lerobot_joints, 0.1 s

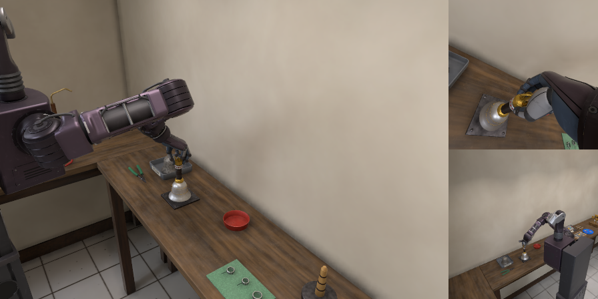R joints 106 22 -125 113 -121 77 -53, 496 -68 160, 0 1 -100, 88 -47 -1, 20, tips 11 24 104, 21 56 105, 5 57 105, -8 34 48, -18 34 43. Torso joints 698. Base. Camera -146 -967 768, 62 64 -46, 72 -69 1
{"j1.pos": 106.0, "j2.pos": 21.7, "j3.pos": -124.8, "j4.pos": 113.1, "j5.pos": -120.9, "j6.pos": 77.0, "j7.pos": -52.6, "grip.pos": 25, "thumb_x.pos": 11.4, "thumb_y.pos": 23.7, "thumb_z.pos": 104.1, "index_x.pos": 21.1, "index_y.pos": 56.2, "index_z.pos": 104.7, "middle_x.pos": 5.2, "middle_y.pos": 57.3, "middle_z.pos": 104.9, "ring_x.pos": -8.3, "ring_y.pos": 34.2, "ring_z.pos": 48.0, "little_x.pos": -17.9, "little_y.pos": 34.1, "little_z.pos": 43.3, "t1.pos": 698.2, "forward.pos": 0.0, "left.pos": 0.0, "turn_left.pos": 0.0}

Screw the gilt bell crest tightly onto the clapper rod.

{"j1.pos": 110.8, "j2.pos": 9.6, "j3.pos": -131.8, "j4.pos": 102.4, "j5.pos": -99.1, "j6.pos": 79.2, "j7.pos": -33.8, "grip.pos": 7, "thumb_x.pos": 16.7, "thumb_y.pos": 51.6, "thumb_z.pos": 92.2, "index_x.pos": 18.2, "index_y.pos": 43.3, "index_z.pos": 100.5, "middle_x.pos": 4.4, "middle_y.pos": 43.1, "middle_z.pos": 99.5, "ring_x.pos": -8.8, "ring_y.pos": 34.7, "ring_z.pos": 47.6, "little_x.pos": -17.6, "little_y.pos": 34.0, "little_z.pos": 43.0, "t1.pos": 697.8, "forward.pos": 0.0, "left.pos": -0.1, "turn_left.pos": 0.0}
